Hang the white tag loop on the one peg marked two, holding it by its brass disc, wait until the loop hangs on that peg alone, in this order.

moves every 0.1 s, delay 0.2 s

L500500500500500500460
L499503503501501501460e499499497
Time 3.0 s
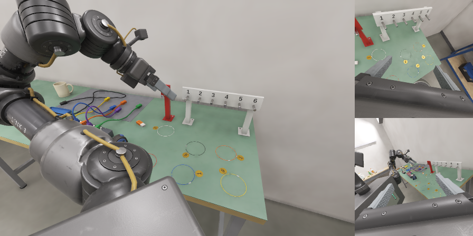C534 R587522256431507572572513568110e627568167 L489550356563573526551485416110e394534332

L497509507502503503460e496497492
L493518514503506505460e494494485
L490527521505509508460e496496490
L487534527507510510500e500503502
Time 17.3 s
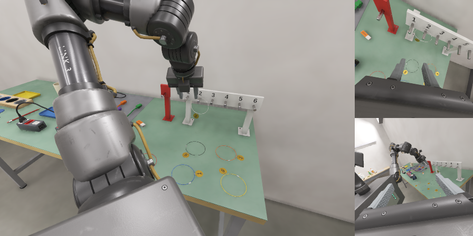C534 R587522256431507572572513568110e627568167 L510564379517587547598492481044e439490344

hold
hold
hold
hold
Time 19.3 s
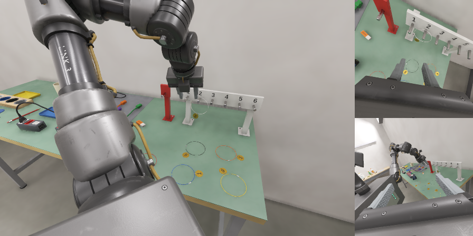C534 R587522256431507572572513568110e627568167 L510564379517586547598492481044e439490344

hold
hold
hold
hold
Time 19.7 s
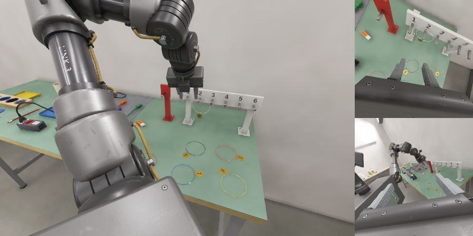C534 R587522256431507572572513568110e627568167 L510564379517586547598492481044e439490344

hold
hold
hold
hold
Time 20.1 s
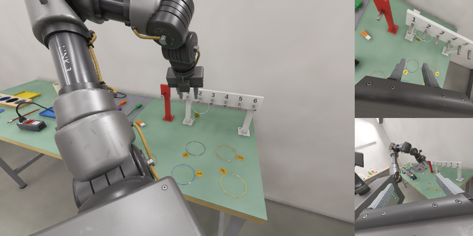C534 R587522256431507572572513568110e627568167 L510564379517586547598492481044e439490344

hold
hold
hold
hold
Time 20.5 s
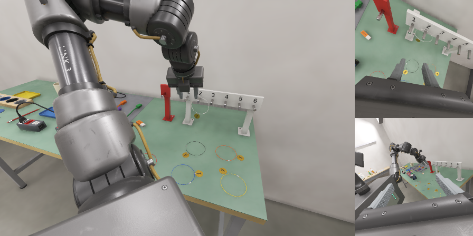C534 R587522256431507572572513568110e627568167 L510564379517586547598492481044e439490344

hold
hold
hold
hold
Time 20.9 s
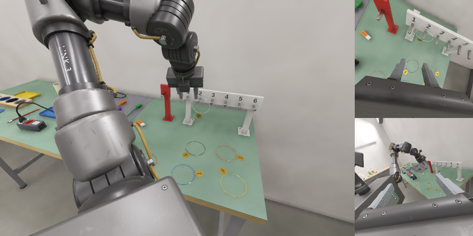C534 R587522256431507572572513568110e627568167 L510564379517586547598492481044e439490344

hold
hold
hold
hold
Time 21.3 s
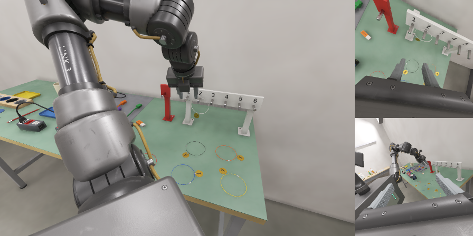C534 R587522256431507572572513568110e627568167 L510564379517586547598492481044e439490344

hold
hold
hold
hold
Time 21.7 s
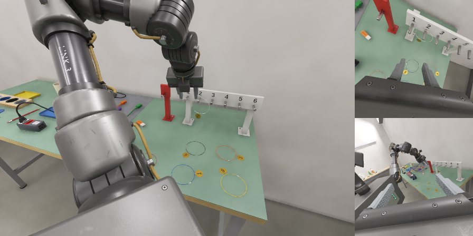C534 R587522256431507572572513568110e627568167 L510564379517586547598492481044e439490344

hold
hold
hold
hold
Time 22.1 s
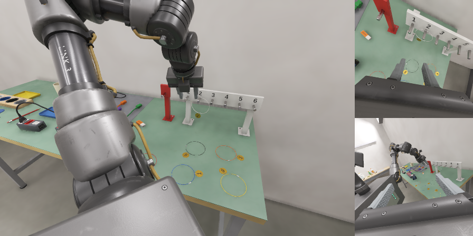C534 R587522256431507572572513568110e627568167 L510564379517586547598492481044e439490344

hold
hold
hold
hold
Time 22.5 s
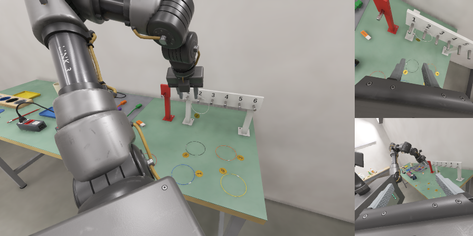C534 R587522256431507572572513568110e627568167 L510564379517586547598492481044e439490344

hold
hold
hold
hold
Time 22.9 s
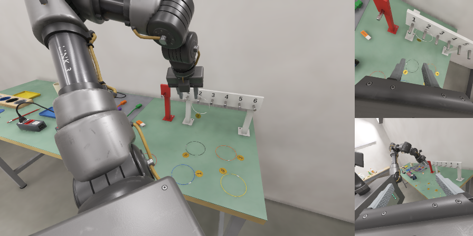C534 R587522256431507572572513568110e627568167 L510564379517586547598492481044e439490344

hold
hold
hold
hold
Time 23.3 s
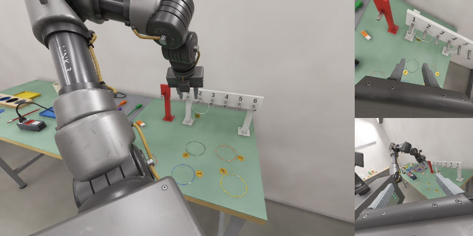C534 R587522256431507572572513568110e627568167 L510564379517586547598492481044e439490344

hold
hold
hold
hold
